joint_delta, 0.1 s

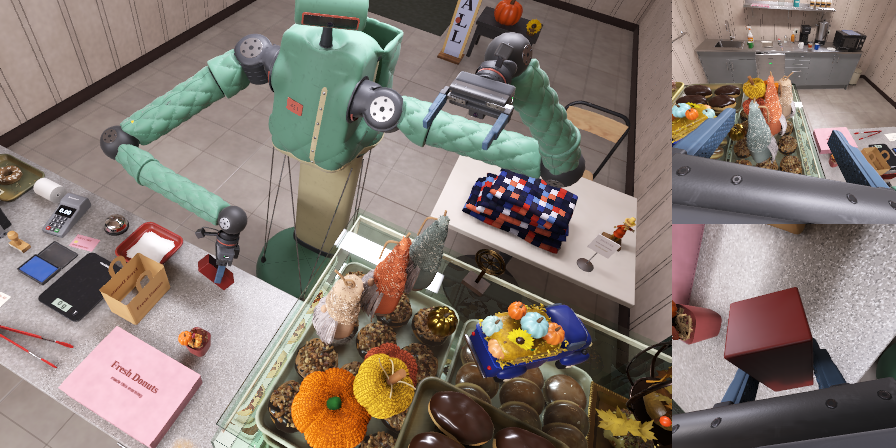R joints 61 35 -88 122 -144 90 139, 639 -30 88, 44 -4 -90, -72 -61 -33, 51. L joints 36 92 21 125 -90 74 23, 523 499 840, 93 -12 -35, -19 -97 -16, 110. Torso joints 768. Camera 1230 536 1313, -62 -21 -76, -45 89 12

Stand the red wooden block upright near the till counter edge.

R520483458511454533467490 L500501500500501499500500
